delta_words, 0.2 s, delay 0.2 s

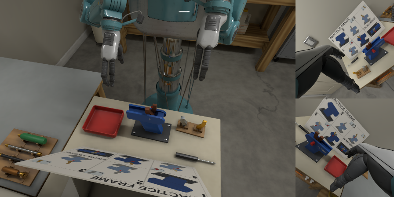R -124 421 456, 0 100 0, -24 0 -97, 96, tips 15 -12 123, 21 106 124, 4 106 125. L 146 355 414, 0 100 0, 24 0 97, 96, tips 15 12 123, 21 -106 124, 4 -106 125. Base. Camera 636, -3 78 62, 100 3 0

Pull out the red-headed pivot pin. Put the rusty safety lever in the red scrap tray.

B498512500
